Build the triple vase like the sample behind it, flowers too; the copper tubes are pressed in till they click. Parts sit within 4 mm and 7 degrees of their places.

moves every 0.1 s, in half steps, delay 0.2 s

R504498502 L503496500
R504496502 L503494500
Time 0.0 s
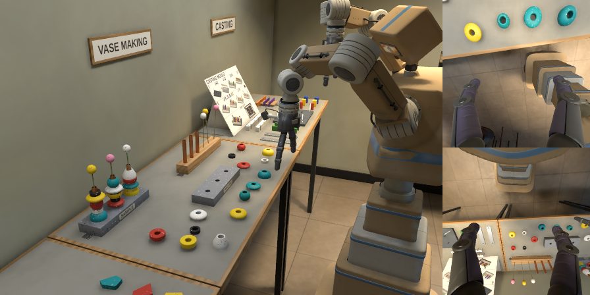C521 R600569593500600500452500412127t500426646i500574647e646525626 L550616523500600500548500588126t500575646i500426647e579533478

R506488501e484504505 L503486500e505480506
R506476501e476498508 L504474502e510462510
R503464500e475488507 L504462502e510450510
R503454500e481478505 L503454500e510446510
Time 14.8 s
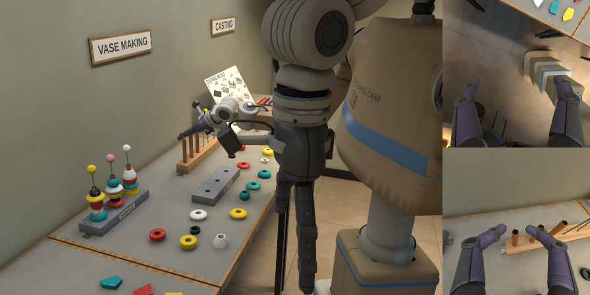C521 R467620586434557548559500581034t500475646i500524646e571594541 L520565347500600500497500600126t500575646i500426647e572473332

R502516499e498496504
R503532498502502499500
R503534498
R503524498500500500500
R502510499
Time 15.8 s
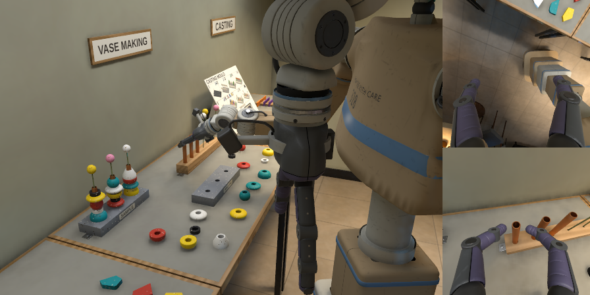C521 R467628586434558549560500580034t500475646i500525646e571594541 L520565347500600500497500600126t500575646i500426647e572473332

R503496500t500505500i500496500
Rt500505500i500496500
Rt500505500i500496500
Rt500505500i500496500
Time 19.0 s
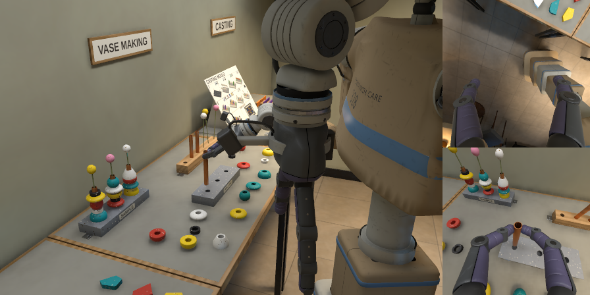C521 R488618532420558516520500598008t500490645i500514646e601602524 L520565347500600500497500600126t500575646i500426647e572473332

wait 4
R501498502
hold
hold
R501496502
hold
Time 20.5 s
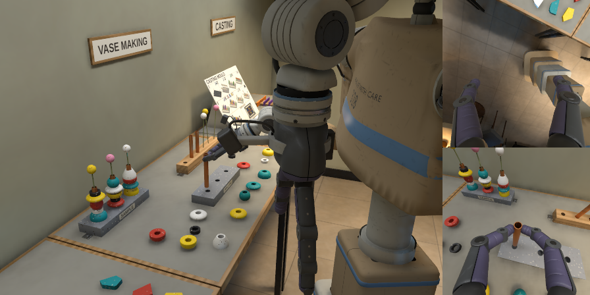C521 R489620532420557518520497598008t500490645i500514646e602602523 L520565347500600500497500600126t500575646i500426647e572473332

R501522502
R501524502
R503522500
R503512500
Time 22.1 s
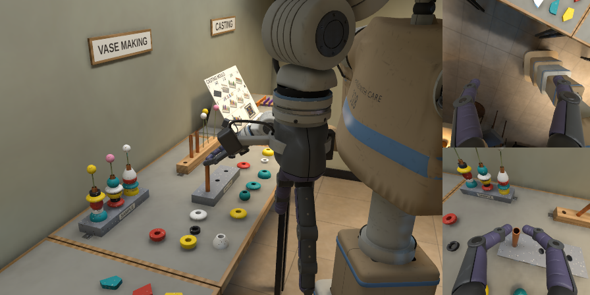C521 R489620530420557518520498598019t500484645i500519646e602602521 L520565347500600500497500600126t500575646i500426647e572473332

R501510489t500497501
R502518499i500501501
R501522502
R502522503e503498510
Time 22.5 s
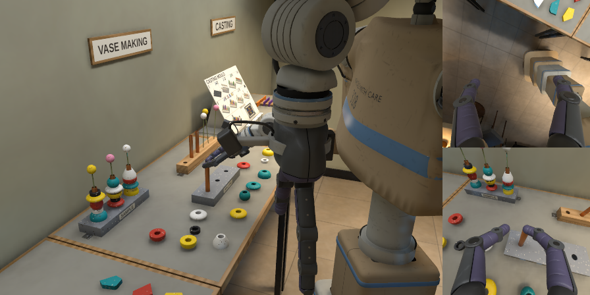C521 R489622527420557518520497598023t500480646i500519646e602603517 L520565347500600500497500600126t500575646i500426647e572473332

R504526502
R504526502
Ri500505503
hold
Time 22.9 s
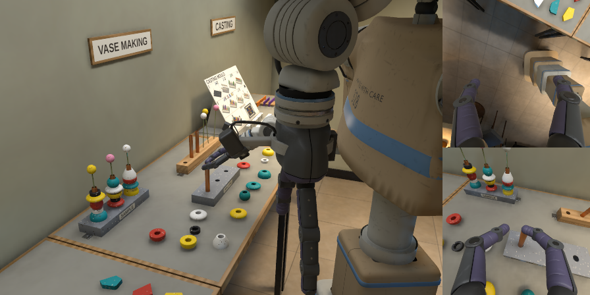C521 R489622527419555519520496598023t500480646i500519645e602602518 L520565347500600500497500600126t500575646i500426647e571473332

hold
R503496500t500498500i500506503
R502470503
R497448512496502498500i500506502
R495440526497504500500i500501500
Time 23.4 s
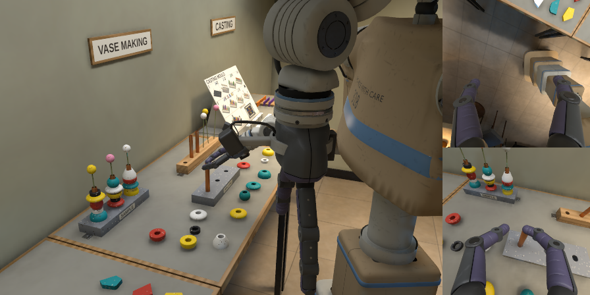C521 R489621527420557518520497598027t500478646i500522648e601603518 L520565347500600500497500600126t500575646i500426647e572473332

R489444554498510501500i500498499
R481452583498516501500
R476466600498522501500i500498499
R474478606500524500500
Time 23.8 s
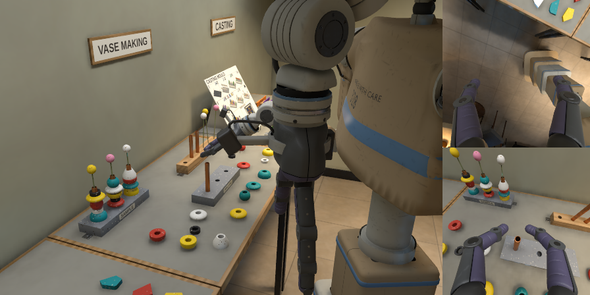C521 R486610538421557523526498596029t500478646i500522647e594603521 L520565347500600500497500600126t500575646i500426647e572473332

R474486606500526500500e447494523
R475492611498528501500e447490533
R476500610498528501500e452486540
R476504610498528501500
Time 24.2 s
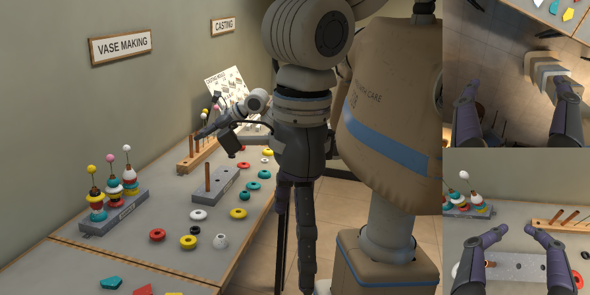C521 R481607557426558534541498591028t500478646i500522647e584602525 L520565347500600500497500600126t500575646i500426647e572473332

R475510608501526502500
R474516606501526502500
R477524601501522502500
R480530592500518500500e458478528
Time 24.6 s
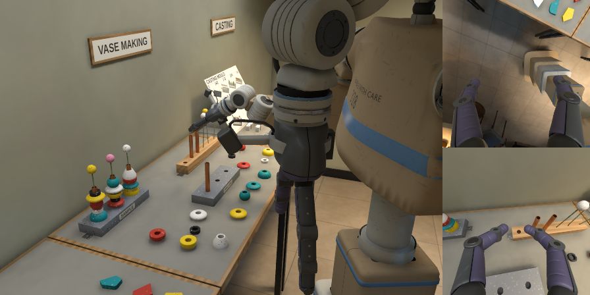C521 R475610583434558549560500580028t500478646i500522647e574598532 L520565347500600500497500600126t500575646i500426647e572473332

R486534567500512500500
R492532545
R498526520
R501520507
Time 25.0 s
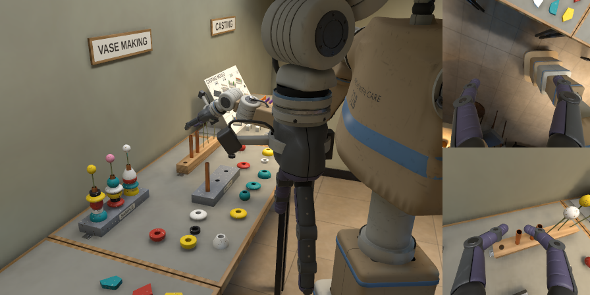C521 R472616597439558554567500575028t500478646i500522647e567595536 L520565347500600500497500600126t500575646i500426647e572473332

R501514502
R503508500
R502504499
hold
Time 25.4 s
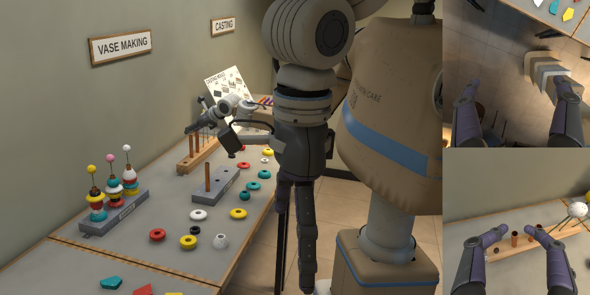C521 R472620599439557555567500575028t500478646i500522647e567595536 L520565347500600500497500600126t500575646i500426647e572473332

hold
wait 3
R504496499
hold
hold
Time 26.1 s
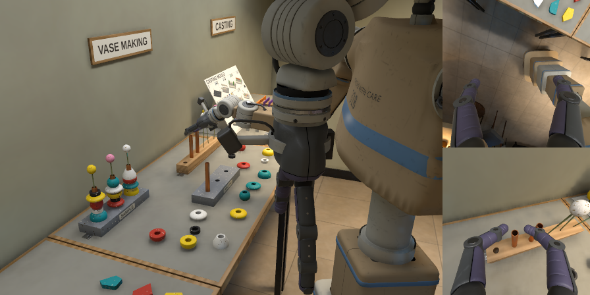C521 R472621599439557555567500575028t500478646i500522647e567595536 L520565347500600500497500600126t500575646i500426647e572473332

R502498499
hold
R502500499
R502514496
R501530494
R502532496
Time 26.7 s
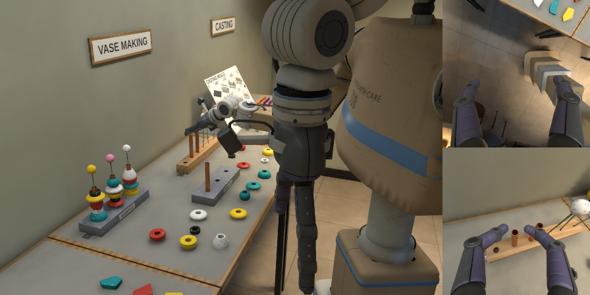C521 R472622599439558555567500575028t500478646i500522647e567595535 L520565347500600500497500600126t500575646i500426647e572473332

R502522499
R503512500
hold
hold
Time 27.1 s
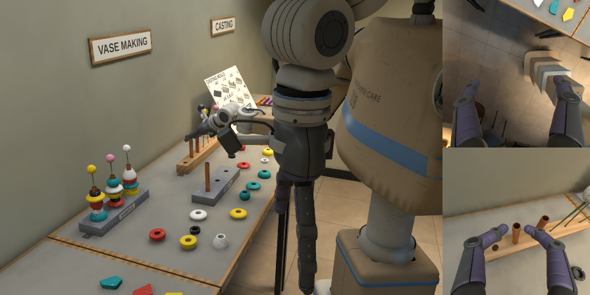C521 R471628598439557555567500575028t500478646i500522647e567595534 L520565347500600500497500600126t500575646i500426647e572473332

hold
Rt500506500i500495500
hold
Rt500506500i500495500
Rt500506500i500494500
Rt500506500i500495500
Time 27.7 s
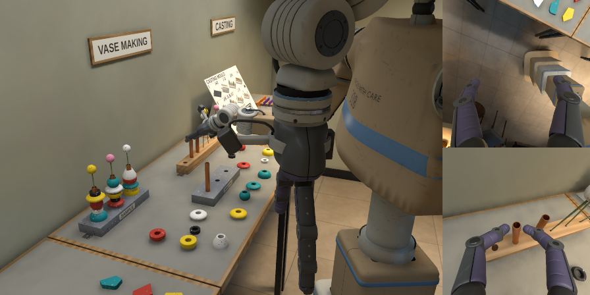C521 R471628598439557555567500575019t500483646i500518647e567595534 L520565347500600500497500600126t500575646i500426647e572473332

Rt500506500i500494500
Rt500505498i500492497
Rt500514493i500478489
Rt500523487i500465479
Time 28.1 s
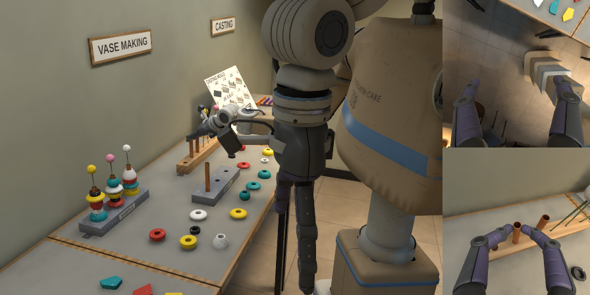C521 R471628598439557555567500575012t500487647i500515648e567595534 L520565347500600500497500600126t500575646i500426647e572473332

Rt500526485i500463477
R502482499i500463477
R502458499
R506438495
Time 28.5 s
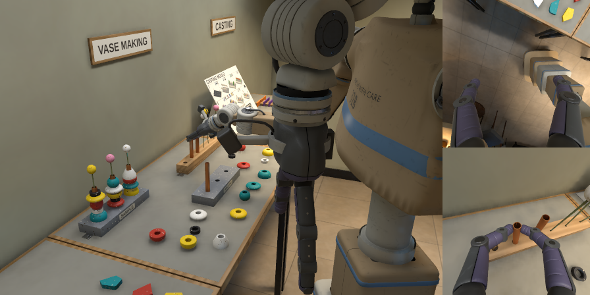C521 R471627598439558554567500575008t500489646i500513646e567595534 L520565347500600500497500600126t500575646i500426647e572473332

R512428486500498500500e507500509
R525428463500494500500e522508503
R538438435500488500500e540518486
R550454411500482500500e553524467
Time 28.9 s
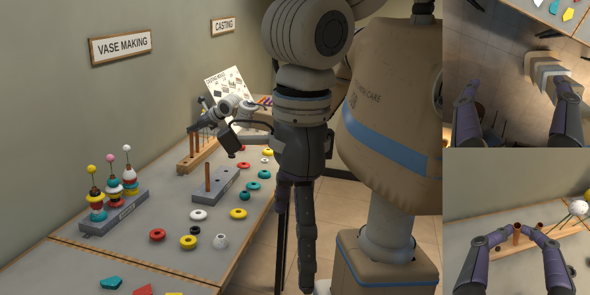C521 R473616596439557554566500575008t500489645i500513646e570596535 L520565347500600500497500600126t500575646i500426647e572473332

R555470401500478500500e560526453
R558486399500476500500e563526441
R557500400500476500500e563522431
R554512400500476500500e566516428
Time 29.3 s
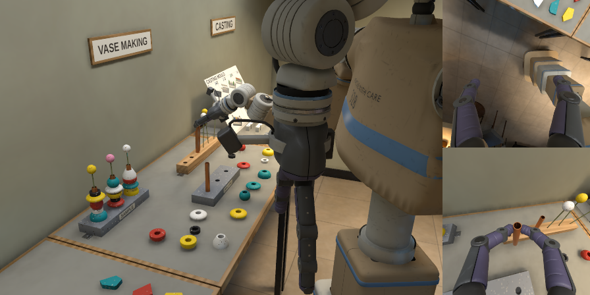C521 R482607578432557546556500583008t500489645i500513646e582601526 L520565347500600500497500600126t500575646i500426647e572473332

R552522404498478501500e570508438
R546530419498482501500e568502450
R531532443e552498462
R517532464500494500500e532498473
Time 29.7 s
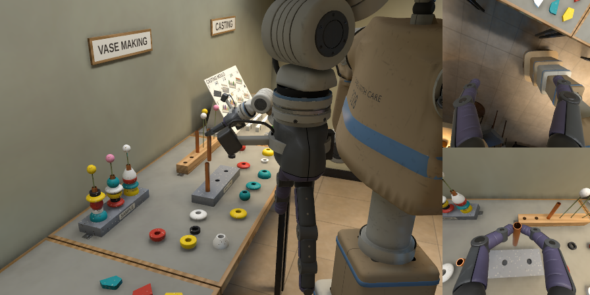C521 R494611556425557534541500591008t500489645i500513646e596603513 L520565347500600500497500600126t500575646i500426647e572473332

R510528480e518498484
R505520491e508500491
R503512498e502500496
R503506500e502500499
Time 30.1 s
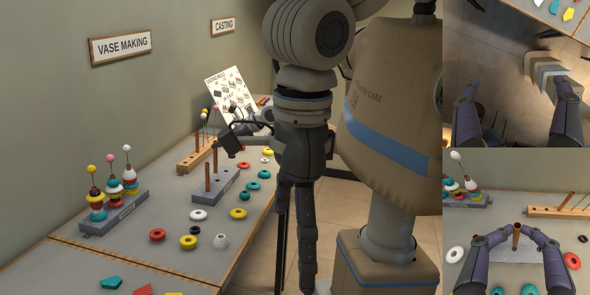C521 R496617551424557532539500592008t500489645i500513646e601603509 L520565347500600500497500600126t500575646i500426647e572473332

Re500498500
hold
hold
hold
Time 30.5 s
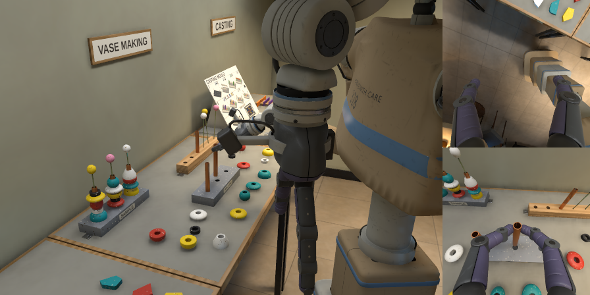C521 R496618551424557532539500592008t500489645i500513646e602603509 L520565347500600500497500600126t500575646i500426647e572473332

hold
hold
R502498503
hold
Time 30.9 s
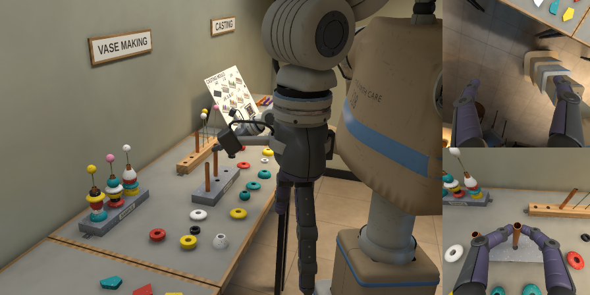C521 R496618551424557532539500592008t500489645i500513646e602603509 L520565347500600500497500600126t500575646i500426647e572473332

hold
R501498502
hold
R503498500
R507504499
R510512497502500499500
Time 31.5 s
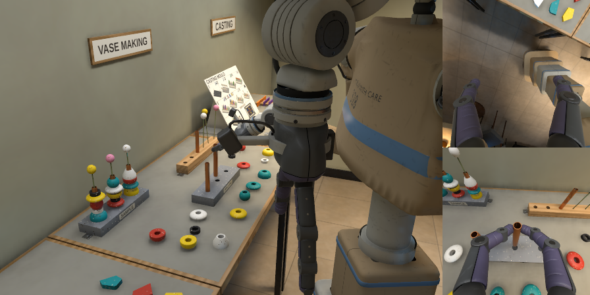C521 R496619551424557532539500592008t500489645i500513646e602603509 L520565347500600500497500600126t500575646i500426647e572473332

R508514497
R504514499
R503516500
R503522500
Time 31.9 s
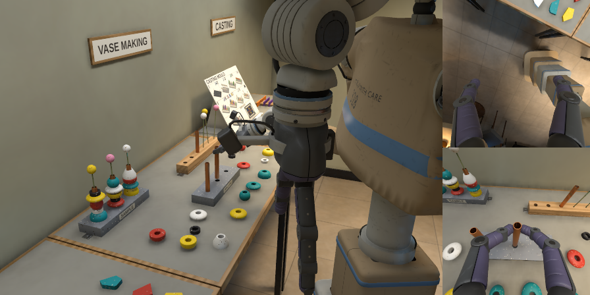C521 R497621550425558532539499592008t500489645i500513646e603603508 L520565347500600500497500600126t500575646i500426647e572473332

R503524500
R501522502
R501514502
hold
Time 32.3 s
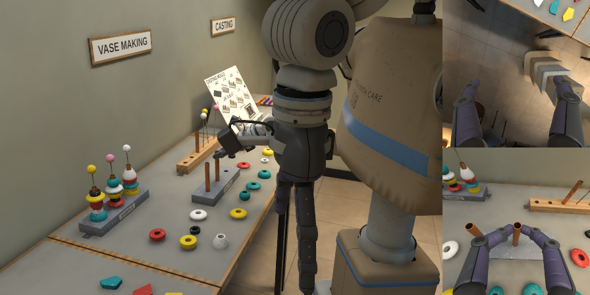C521 R497626550425558532539499592008t500489645i500513646e604602507 L520565347500600500497500600126t500575646i500426647e572473332

hold
hold
R502500503t500519491i500470484
R502496503t500507497i500489496
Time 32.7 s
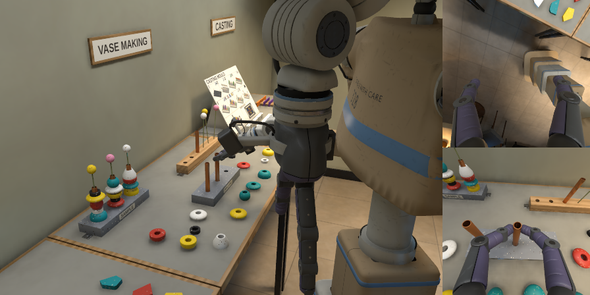C521 R497627550425557532539499592008t500489645i500513646e604602507 L520565347500600500497500600126t500575646i500426647e572473332

R501492502t500499500i500501500
R501484502t500497500i500503500
R503470500t500495500i500505500
R503460498t500492500i500506500
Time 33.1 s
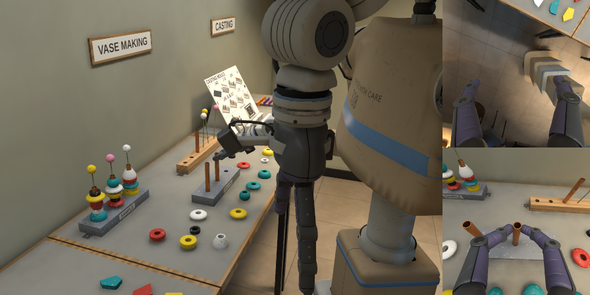C521 R497625551425558532539499592014t500486646i500516647e604602507 L520565347500600500497500600126t500575646i500426647e572473332

R499468483i500504500
R494486469t500496500i500502500
R495502474
R499512488
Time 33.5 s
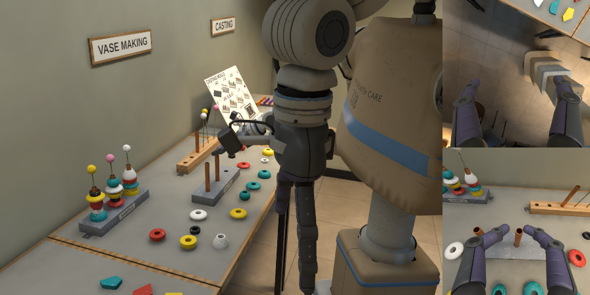C521 R496620546425557532538499592025t500479646i500520647e602603504 L520565347500600500497500600126t500575646i500426647e572473332

R503518500
R502520503
R502524503
R503526500
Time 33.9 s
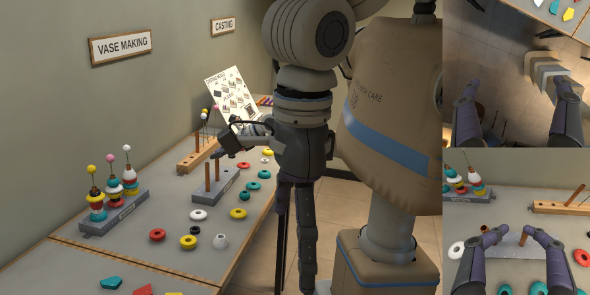C521 R496622546424556533539498592023t500479646i500519646e602602502 L520565347500600500497500600126t500575646i500426647e572473332

R503526500
Ri500502502
hold
Ri500503503
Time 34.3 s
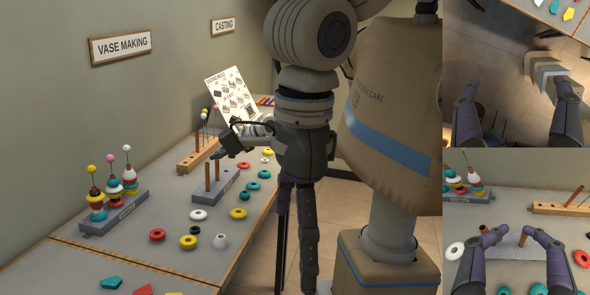C521 R496622546424555534539497592023t500479646i500518645e602602502 L520565347500600500497500600126t500575646i500426647e571473332

R503520500t500499500i500505503
R503496500
R501470502i500506503
R497450515496504498500i500506502
R493442533498506501500i500502500
R484450564498516501500i500499499
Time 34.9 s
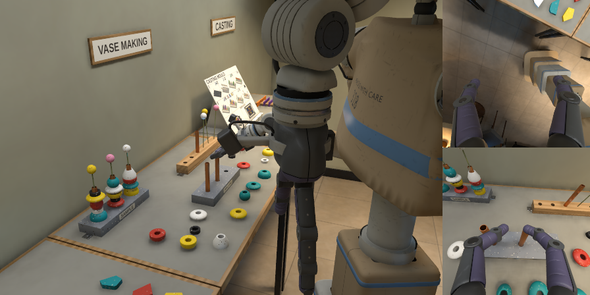C521 R496619546425558533539498592028t500478646i500523648e599603502 L520565347500600500497500600126t500575646i500426647e572473332

R474458591500526500500i500497499e415504544
R468472606500532500500i500498499e405498557
R466482613500536500500e404488562
R467492614500540500500e407480557
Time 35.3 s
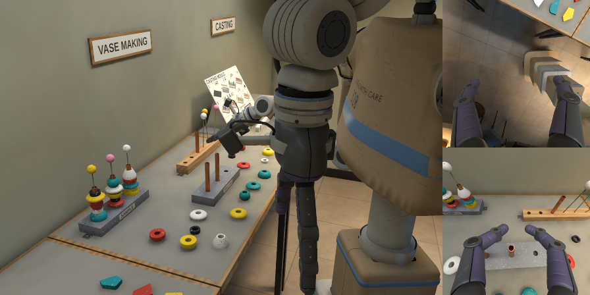C521 R491609561430557542551499586028t500478646i500523647e584603510 L520565347500600500497500600126t500575646i500426647e572473332

R468496616500542500500e408472551
R469502613500542500500e414466542
R467508614500540500500e415460538
R468520609500534500500e424458536
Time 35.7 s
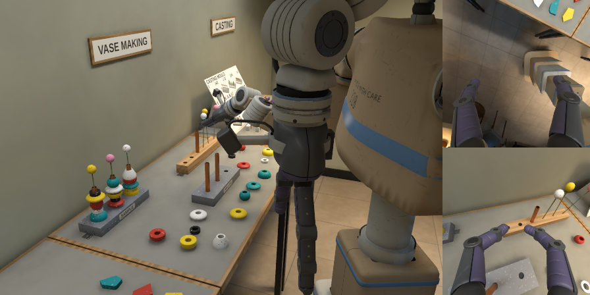C521 R484608584444558559572500569027t500478646i500522647e566598521 L520565347500600500497500600126t500575646i500426647e572473332

R470530602501530502500
R477534578501520502500
R487536551501512502500
R495530526
